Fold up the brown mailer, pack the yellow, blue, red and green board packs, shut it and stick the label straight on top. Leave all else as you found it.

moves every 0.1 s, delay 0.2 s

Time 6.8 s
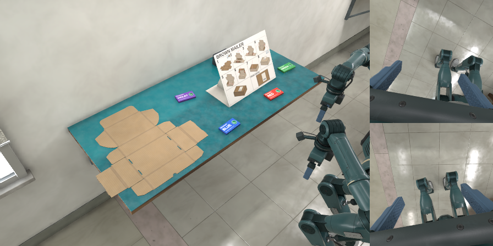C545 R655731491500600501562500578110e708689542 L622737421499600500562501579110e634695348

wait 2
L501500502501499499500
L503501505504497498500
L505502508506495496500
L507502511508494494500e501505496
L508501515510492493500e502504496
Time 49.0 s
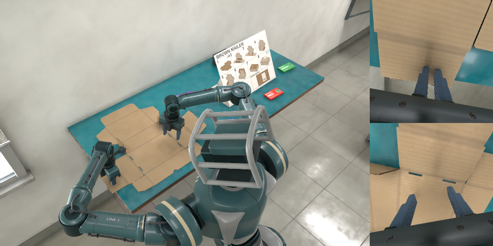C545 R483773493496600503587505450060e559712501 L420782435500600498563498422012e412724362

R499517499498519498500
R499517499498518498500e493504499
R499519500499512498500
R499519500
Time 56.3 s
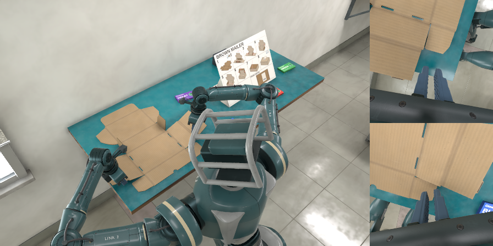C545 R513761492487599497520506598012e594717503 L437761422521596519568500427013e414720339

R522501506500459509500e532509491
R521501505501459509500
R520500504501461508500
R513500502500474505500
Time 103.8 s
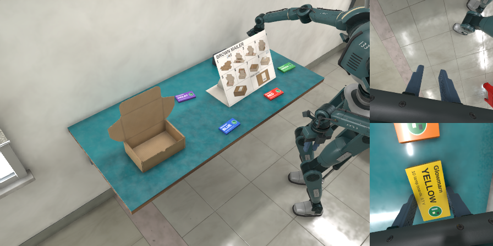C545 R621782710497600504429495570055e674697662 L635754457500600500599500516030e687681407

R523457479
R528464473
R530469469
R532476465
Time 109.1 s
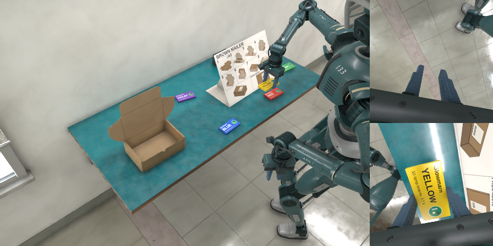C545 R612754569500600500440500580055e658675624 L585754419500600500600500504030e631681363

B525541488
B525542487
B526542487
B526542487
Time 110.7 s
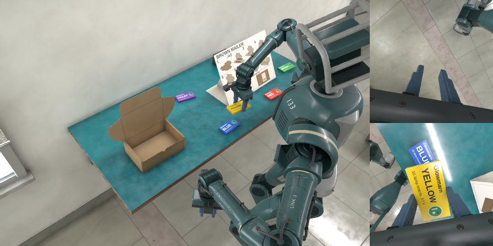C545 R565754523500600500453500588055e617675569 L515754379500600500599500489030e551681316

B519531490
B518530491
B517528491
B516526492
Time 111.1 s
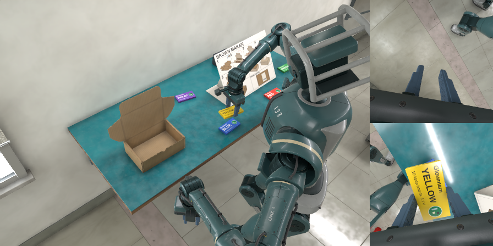C545 R555754516500600500455500589055e608675560 L501754373500600500599500486030e535681309

B514524493
B513522493
B512521494
B511519494
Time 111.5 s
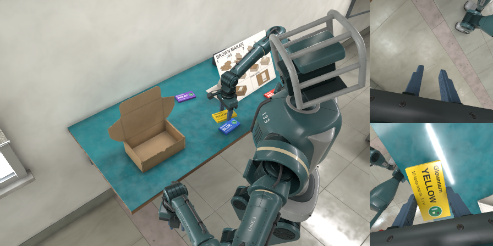C545 R546754509500600500457500590055e601675553 L490754368500600500599500484030e523681303

B510516495
B509514496
B507512497
B505510497
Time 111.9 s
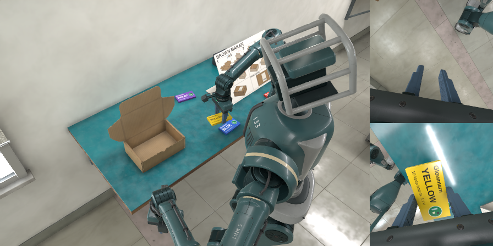C545 R541754505500600500459500591055e596675548 L482754365500600500598500482030e514681300

B504507497
B503505498
hold
hold
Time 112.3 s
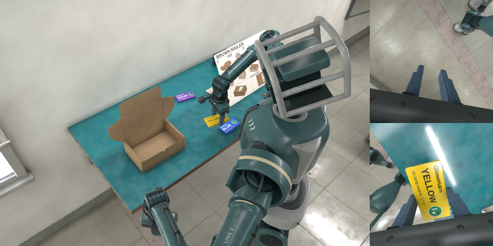C545 R538754503500600500459500591055e594675546 L478754363500600500598500482030e510681298

hold
hold
hold
R484500517500497500500
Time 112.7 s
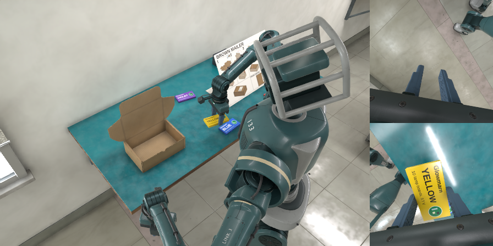C545 R538754503500600500459500591055e594675546 L478754363500600500598500482030e510681298

R467500530500493500500
R453500521500492500500
R447500501500492500500
R445500484500491500500e444496487
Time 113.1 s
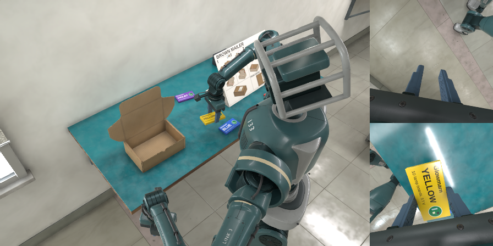C545 R529754511500600500454500589055e588674545 L478754363500600500598500482030e510681298

R447500475500491500500e442496481
R448500472500492501500
R449500471500492501500
R449500471500493501500
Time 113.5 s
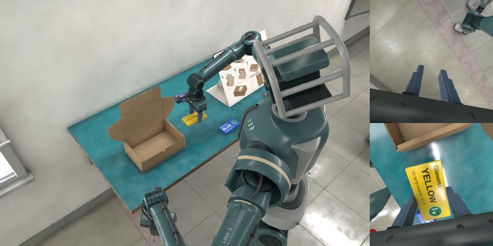C545 R507754504501600500443501582055e564674538 L478754363500600500598500482030e510681298

R452500472500495501500
R470500482
R489499494
hold
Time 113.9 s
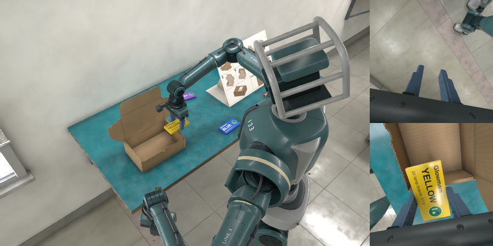C545 R486754492500600500436500577055e548676527 L478754363500600500598500482030e510681298

hold
hold
hold
R484504490e483502485
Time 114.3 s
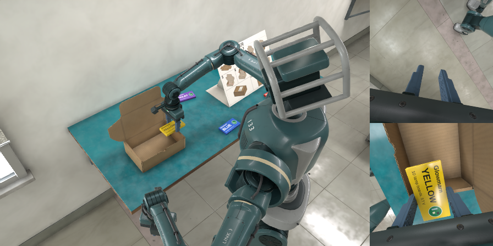C545 R485754492500600500436500577055e548676527 L478754363500600500598500482030e510681298

R467507480e470506471
R460511474
R462515477500501500500
R472526483
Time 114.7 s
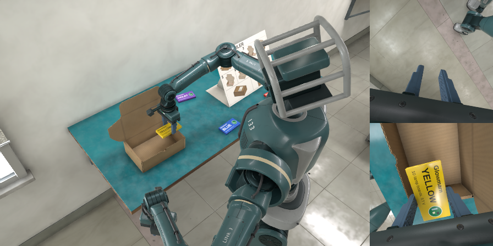C545 R479755488500600500437500577055e542677522 L478754363500600500598500482030e510681298

R483537489
R491546494
R496546497501501501500e495527483
R499535499e497519488
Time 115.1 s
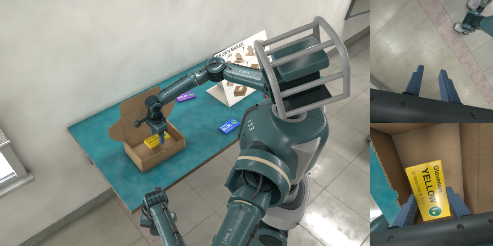C545 R466768480501600499437501578055e531690506 L478754363500600500598500482030e510681298

R500522500500500501517e498512493
R500510500
R500504500500500500500
hold
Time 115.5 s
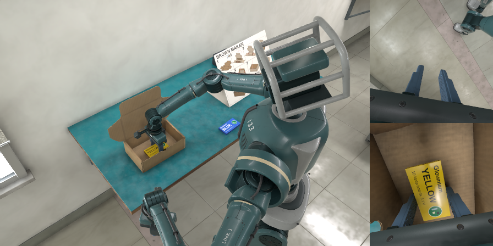C545 R466781480500600500438500578060e531696503 L478754363500600500598500482030e510681298

R500496500
R500476501
R501454501
R505443502e507463521
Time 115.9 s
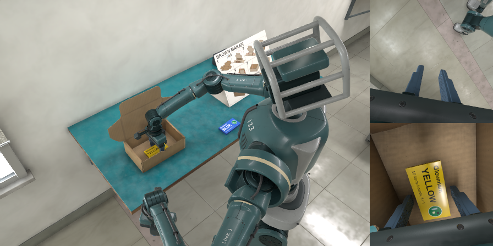C545 R466780480500600500438500578072e531694504 L478754363500600500598500482030e510681298

R512446504e509463522
R528460510
R544476515
R553489518
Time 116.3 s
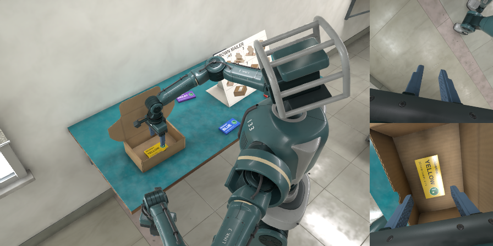C545 R469758481499600500438499578072e536680514 L478754363500600500598500482030e510681298

R555497518
R556501518500499499500e539491533
R556501518500498499500e541491530
R557501518500496499500
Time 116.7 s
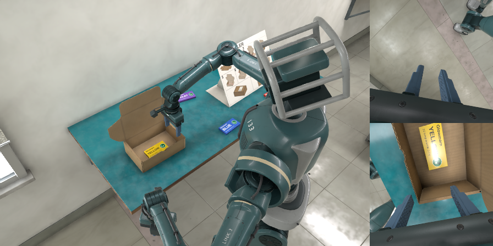C545 R491754488499600500438499578072e552674530 L478754363500600500598500482030e510681298

R557501519500493499500
R557501519500492499500
R556500518500492499500
R556500518500492499500
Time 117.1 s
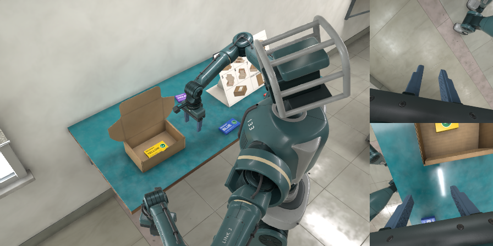C545 R514754496499600500432499573072e572673541 L478754363500600500598500482030e510681298

R553501517500493499500
R533500511
R512500504
R501500501500499499500
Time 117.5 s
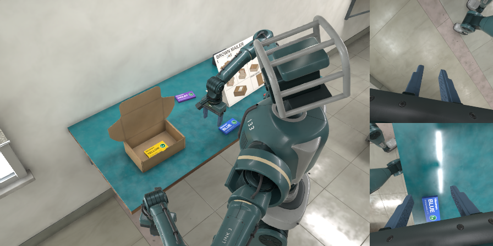C545 R537754503500600500425500566072e594674546 L478754363500600500598500482030e510681298

hold
hold
hold
B501505497
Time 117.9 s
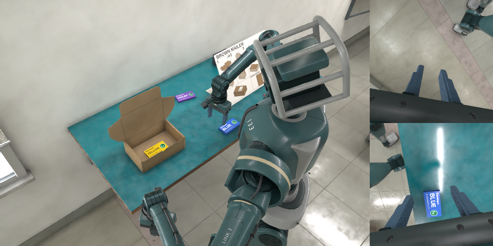C545 R538754503500600500424500565072e594674546 L478754363500600500598500482030e510681298

B504512492
R499500499 B506518489
B505517490
B503510495
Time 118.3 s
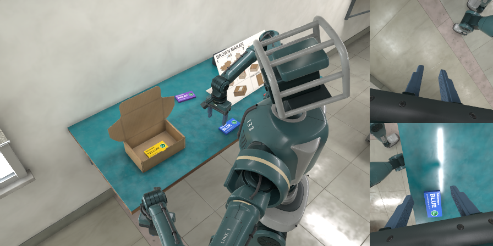C545 R537754502500600500425500566072e593674543 L475754363500600500598500480030e505680296

hold
hold
hold
hold
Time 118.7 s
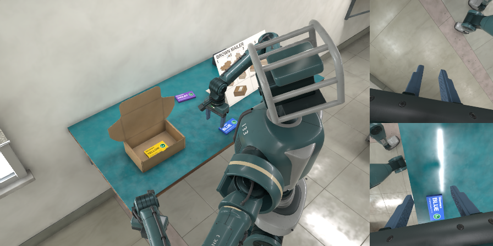C545 R535754499500600500426500567072e592674541 L471754361500600500598500479030e502680295

hold
hold
R516508514500503500510
R532516527500505500500
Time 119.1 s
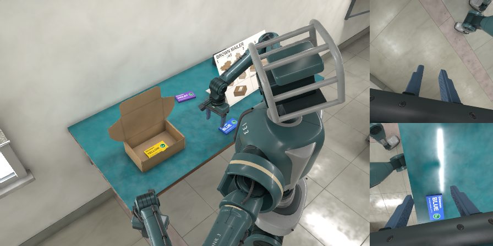C545 R535754499500600500426500567072e593674541 L472754361500600500598500479030e502681295

R541521533500506500500
R540520533500506500500
R540520532500505500500
R538518530500504500500
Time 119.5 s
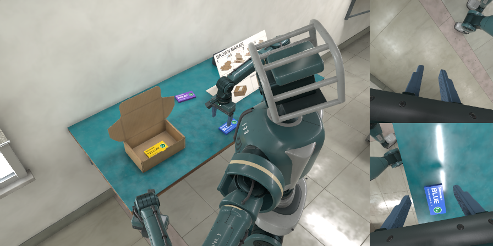C545 R548760510500600500431500572082e614679539 L472754361500600500598500479030e502681295

R525512520
R509504508
hold
hold
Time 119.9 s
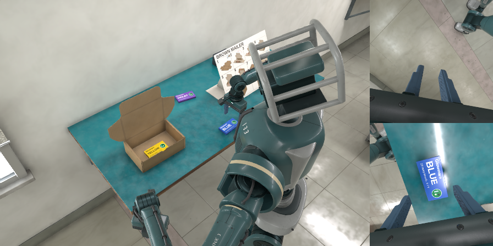C545 R560766520500600500434500575082e628682534 L472754361500600500598500479030e502681295

R500500500500501500500
hold
R498511500500500500500
R494531501500498500500
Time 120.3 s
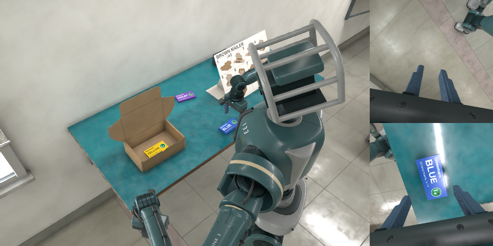C545 R560766520500600500435500576082e628682534 L472754361500600500598500479030e502681295

R494540501500497500500
R497534501e478507506
R499520500e490506503
Re497503501
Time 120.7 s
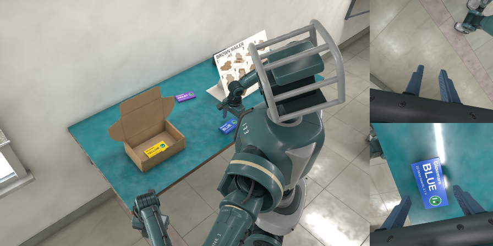C545 R558778520500600500433500574082e618683537 L471754361500600500598500479030e502681295

R500501500
hold
R501500500500500500467
R500500500
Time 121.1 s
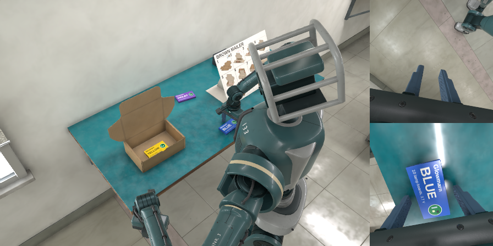C545 R558782520500600500433500574082e618684537 L472754361500600500598500479030e502681295

hold
hold
hold
hold
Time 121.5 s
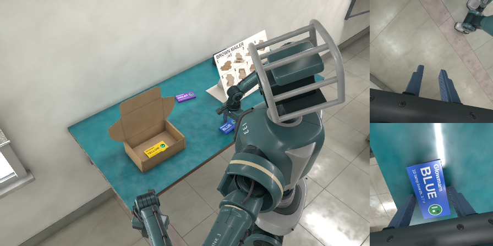C545 R558782520500600500433500574056e618684537 L472754361500600500598500479030e502681295

hold
R500500500500500500492
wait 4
R500478500
R499455500
R496444499
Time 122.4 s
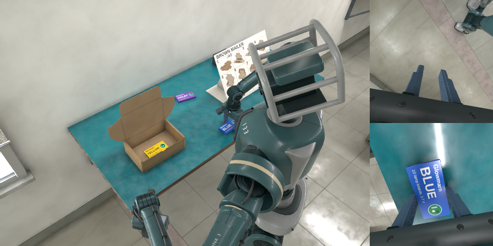C545 R558779520500600500433500574055e619683537 L471754361500600500598500479030e502681295

R492447497
R478458491500501499500
R464471485
R453485481500501500500
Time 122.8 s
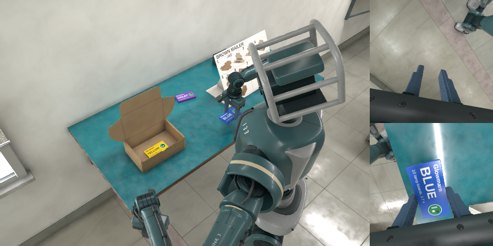C545 R556759520499600500433500574055e626681534 L472754361500600500598500479030e502681295

R450495479
R449499478500501500500e436496509
R449500478500502500500e436496503
R448500478500502501500e439497498
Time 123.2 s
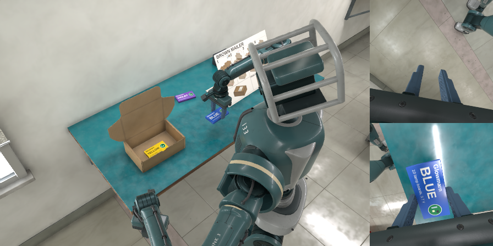C545 R535754510501600500434500575055e600679541 L472754361500600500598500479030e502680295

R449500478e443499493
R449500479500501501500
R449500479
R450500478500502500500
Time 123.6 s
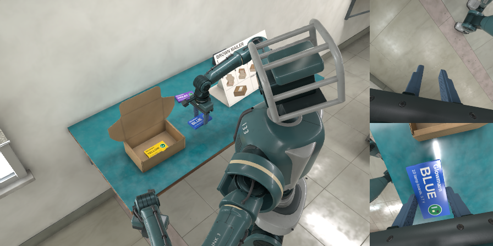C545 R513754502500600500436500577055e575679538 L472754361500600500598500479030e502680295

R450499478
R450500478500501501500
R453500480e459502474
R470500488
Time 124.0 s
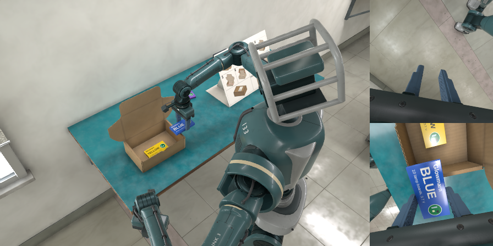C545 R492754492501600500438500578055e554681529 L472754361500600500598500479030e502680295

R488499496
hold
hold
hold
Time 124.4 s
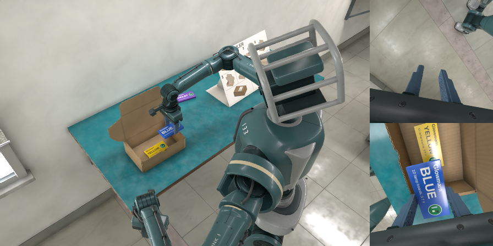C545 R484754489500600500438500578055e548681525 L472754361500600500598500479030e502681295

hold
R481504491
R462510482
R456521478
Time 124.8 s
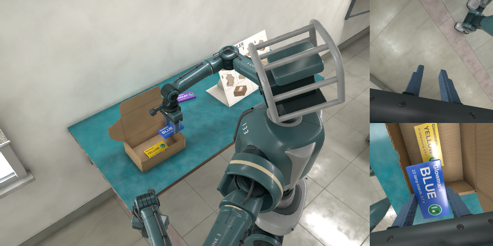C545 R484754489500600500438500578055e548681525 L472754361500600500598500479030e502681295

R463531481
R478542488500501501500e480524471
R490548494e489526479
R497540498e496522487
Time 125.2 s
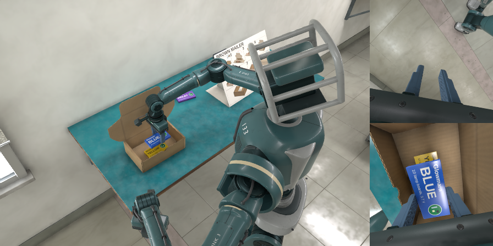C545 R467766481500600500438500579055e533690508 L472754361500600500598500479030e502681295

R499525499500500500517e498515491
R500511501e500505497
hold
R500500500
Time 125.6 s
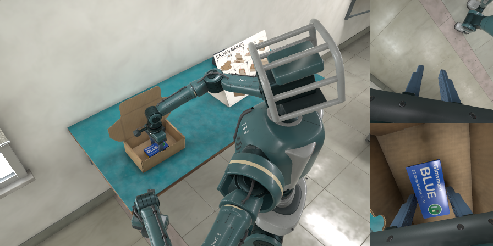C545 R466778480500600500439500579067e532697504 L472754361500600500598500479030e502680295

R500496500
R500478500
R501458501
R506448502
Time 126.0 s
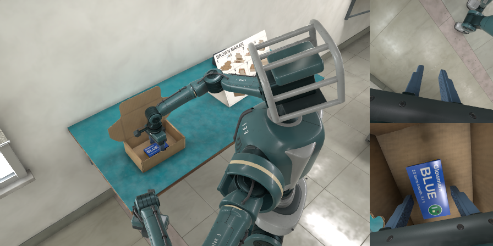C545 R466775480500600500438500579072e532695505 L472754361500600500598500479030e502681295

R516452504500499500500
R530466508500498500500e522475530
R543481512500496500500e531480535
R551492514500496499500
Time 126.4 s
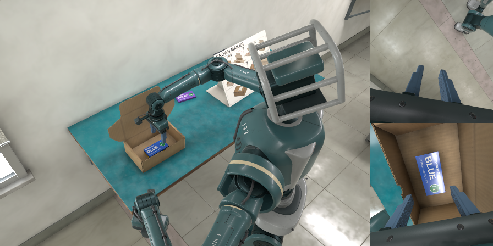C545 R472756482499600500437499578072e538684515 L472754361500600500598500479030e502681295

R553497514500496499500
R553500514500496499500
R554502514500496499500
R554501514499496499500
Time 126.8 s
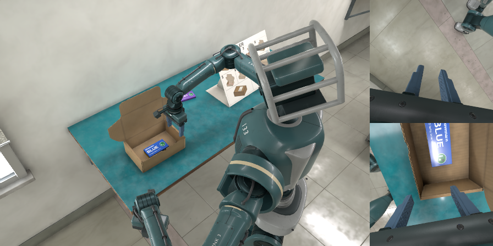C545 R494753487499600501433499574072e554680529 L472754361500600500598500479030e502681295

R554501514499496499500e547496521
R553501515500495499500e548495517
R553501514500496499500
R554501514500497499500
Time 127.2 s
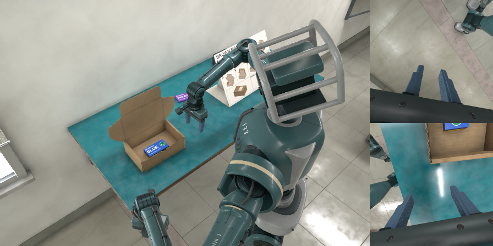C545 R516754493499600500428500570072e573678538 L472754361500600500598500479030e502680295

R550500513500498500500
R532500508
hold
R500500500
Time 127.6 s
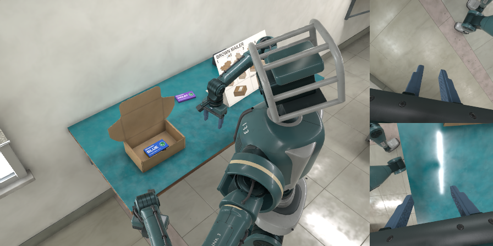C545 R535754498499600500426499567072e594679541 L472754361500600500598500479030e502680295

hold
hold
B500498499
B499496498
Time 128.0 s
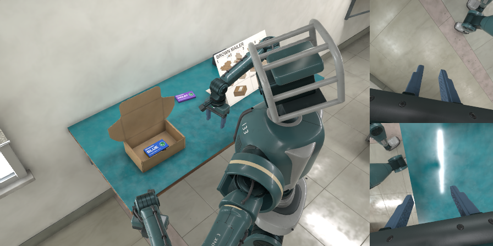C545 R535754498500600500426500567072e594679541 L472754361500600500598500479030e502680295

B499493497
B498491496
B498488494
B497485492
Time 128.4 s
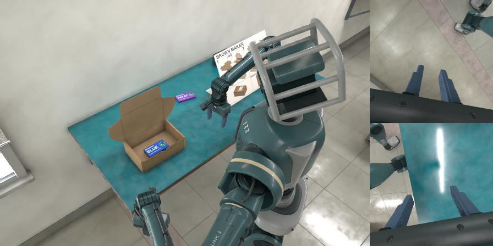C545 R538754500500600500427500568072e596679543 L473754364500600500598500478030e503680298

B496482491
B496480490
B496477489
B495475488
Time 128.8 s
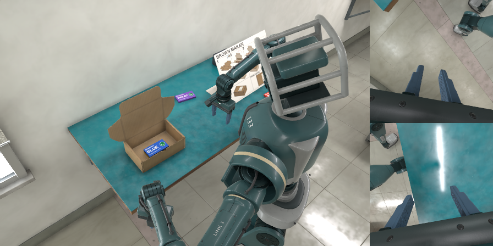C545 R545754507500600500428500570072e605679548 L476754372500600500597500476030e505680306

B494473487
B494471485
B494469484
B494467483
